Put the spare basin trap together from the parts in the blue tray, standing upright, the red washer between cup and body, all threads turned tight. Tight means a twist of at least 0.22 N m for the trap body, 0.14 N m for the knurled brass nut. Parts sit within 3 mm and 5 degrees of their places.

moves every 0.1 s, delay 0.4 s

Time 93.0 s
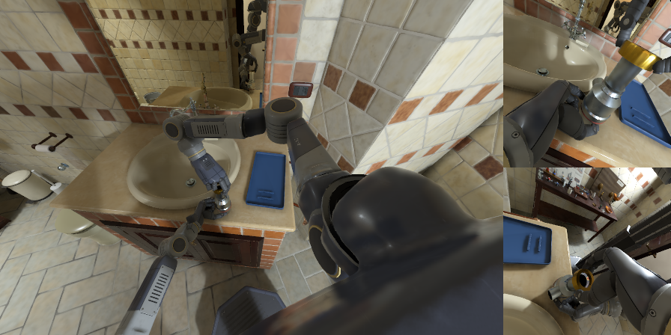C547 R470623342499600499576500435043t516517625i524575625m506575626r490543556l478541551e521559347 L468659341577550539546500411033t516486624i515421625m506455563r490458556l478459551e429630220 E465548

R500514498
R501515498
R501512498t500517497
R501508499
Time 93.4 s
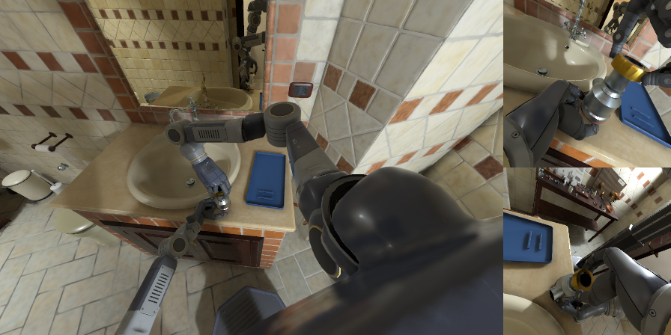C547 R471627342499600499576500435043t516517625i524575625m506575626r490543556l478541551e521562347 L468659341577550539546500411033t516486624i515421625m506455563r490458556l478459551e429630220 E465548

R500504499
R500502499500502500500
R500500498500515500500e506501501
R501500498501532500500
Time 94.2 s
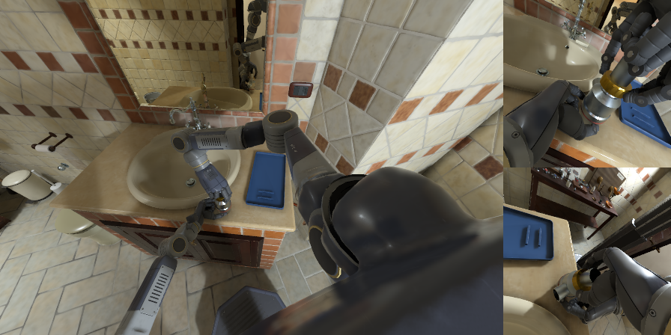C547 R471635342499600499569500428043t515517624i524574625m506575626r490543556l478541551e521566347 L468659341577550539546500411033t516486624i516421625m506455563r490458556l478459551e429630220 E465548

R500501499500559501500
R500501499500559500500t502517497i499493499e554503488
R500501499500557500500
R500501499501554501500e541487487
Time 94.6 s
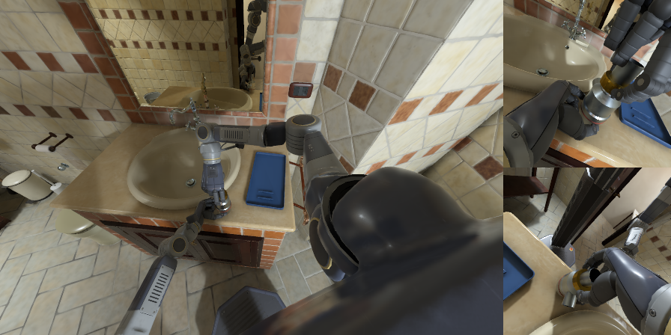C547 R471636342499600501499501400043t514516624i524574625m506575626r490543556l478541551e539571347 L468659341577550539545500411033t515486624i515421625m506455563r490458556l478459551e429630220 E465548

R500500499501546501500i499492499
R500500499500535500500
R500501499500529500500e505474500
R500501499500528500500e500477501
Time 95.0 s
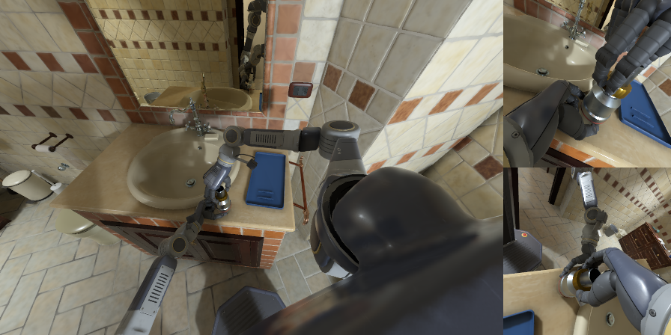C547 R470635342500600501422501437043t515517624i524574625m506575626r490543556l478541551e562572343 L468659341577550539545500411032t515486624i515421625m506455563r490458556l478459551e429630220 E465548

R500501498500528500500e499487501 Le500501500
R500501498500528500500
R500501498500528499500
R500501498500528499500
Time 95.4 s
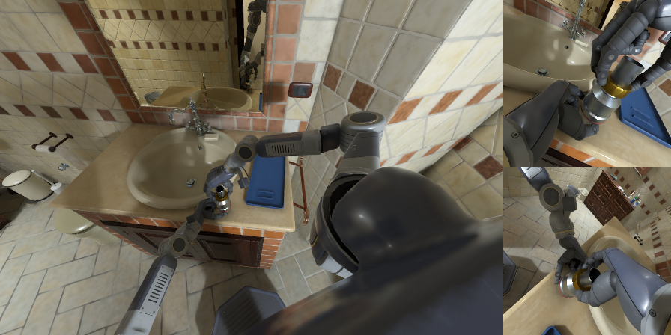C547 R470635343500600501401500490043t515517624i524574625m506575626r490543556l478541551e570562341 L468659341577550539545500411033t515486624i515421625m506455563r490458556l478459551e428630220 E465548

R500501498501531500500
R500501499501540499500t504517497m499491497
R500500499500550499500e465541506 Lt505467492
R500500499500556500500
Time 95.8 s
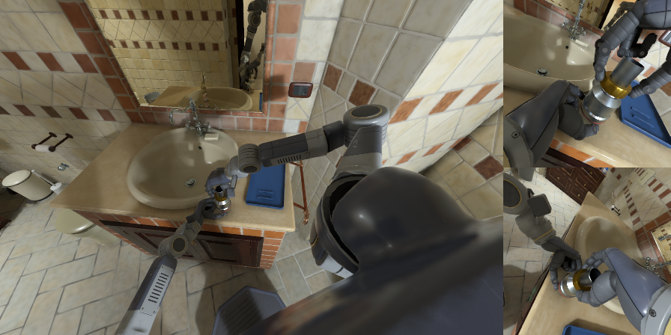C547 R470635342500600500405500531043t514517624i524574625m506575626r490543556l478541551e570561341 L468659341577550539545500411033t515486624i516421625m506455563r490458556l478459551e429630220 E465548

R499500499501559499500e438536505
R500500499501560499500e434531500
R501501498500557499500e439517498
R502500497500538498500e461504500
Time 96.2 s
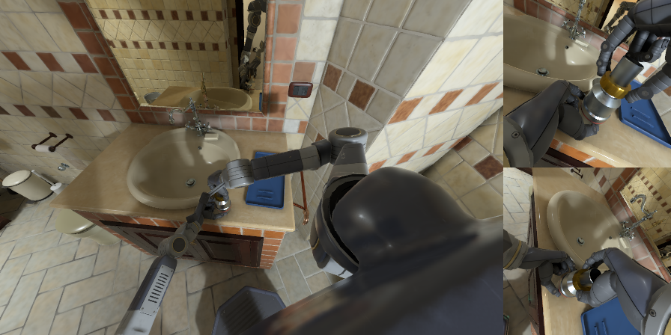C547 R470635343500600500438500579043t516517624i524574625m506575625r490543556l478541551e563577341 L468659341577550539545500411033t515486624i516421625m506455563r490458556l478459551e428630220 E465548

R501500497500515498500
Rt501517497m501492498
hold
Rt500514498i499493499m500494499
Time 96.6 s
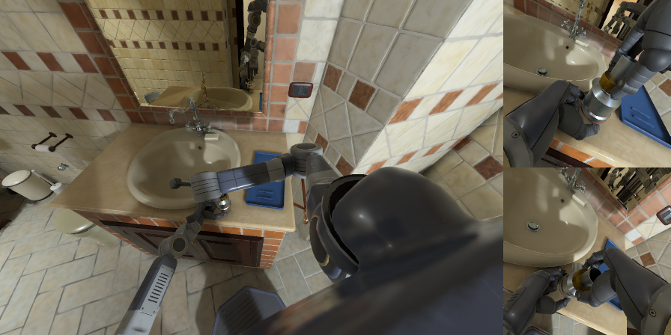C547 R470636343499600500520501598043t516516624i524574625m505574625r490543556l478541551e538589342 L468659341577550539545500411033t517486624i516421625m506455563r490458556l478459551e429630220 E465548

R500499498t500505500i500497500m499497500e499496502
R500498499t500499500i500501500m499500500e499492503
Rt500498500i500502500m500502500e499494502
R500499498500497500500t500497500i500503500m500503500
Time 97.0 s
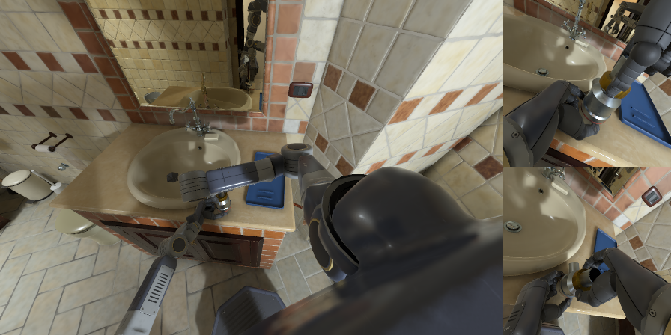C547 R470636343501600500533500594043t516517624i524575625m506575625r490543556l478541551e534589342 L468659341577550539545500411033t516486624i516421625m506455563r490458556l478459551e429630220 E465548

R501499498500478500500t500496500i500504500m500504500
R501499499500455500500i500506500m500505500r500499502l500499503e542476507
R501499499500443500500t499498500i500504500r500498506
R502499498500441500500t499500500m501502500r500498504l501497504e562467498
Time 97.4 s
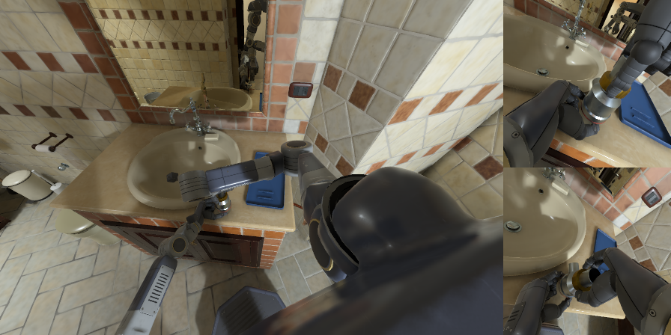C547 R470635343501600499533500595046t516515625i524576626m505576626r490543556l478541551e534587343 L468659341577550539546500411033t516486624i516421625m506455563r490458556l478459551e429630220 E465548

R502499498500442501500r500497504l501499505e557464492
R501499498499445501500r500498504
R500498499499455501500e526459494
R499498500500467501500l500500502
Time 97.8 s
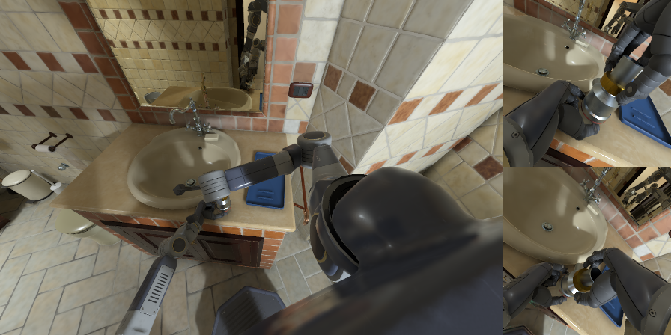C547 R470636343502600500477501597056t516511625i524582626m505581626r490542558l478541553e549579344 L468659341577550539546500411033t517486624i515421625m506455563r490458556l478459551e429630220 E465548

R499499499500475501500r500501502 Lt502467492
R500499499500477501500
R500499499500476500500
R500498500500477500500e491481502
